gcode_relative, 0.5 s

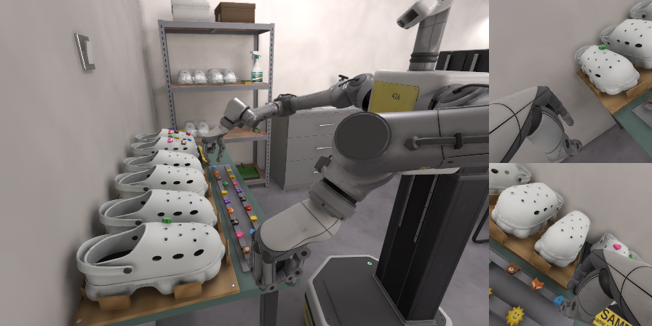R 689 -227 46, 2 1 -100, 97 22 2, 12, tips 15 30 135, 16 71 136, 7 47 80, -11 44 71. L 527 450 108, 1 1 -100, -97 -23 -1, 15, tips 15 -29 135, 17 -72 135, 7 -47 81, -11 -44 71. Camera 586 732 430, -3 -92 -39, -100 3 -1

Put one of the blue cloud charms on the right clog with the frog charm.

T1 G91 G1 X-0.2 Y-0.1 Z-13.9 A0.0 B0.0 C-0.3 S12.4
T2 G91 G1 X0.0 Y0.0 Z0.0 A0.0 B0.0 C0.0 S15.2
